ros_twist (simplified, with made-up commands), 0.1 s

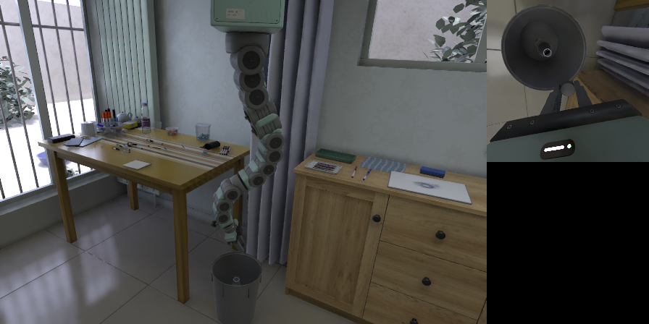R 227 -9 424, 26 -39 -88, 95 -7 32, 30. Base. Camera -1047 -15 1333, 94 1 -34, 2 -100 4

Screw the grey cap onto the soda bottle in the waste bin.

twist: {linear: {x: -0.003, y: 0.006, z: -0.094}, angular: {x: 0.00, y: 0.00, z: 0.00}}
gripper: {position: 0.000}
cmd_vel: {linear: {x: 0.000, y: 0.000}, angular: {z: 0.00}}
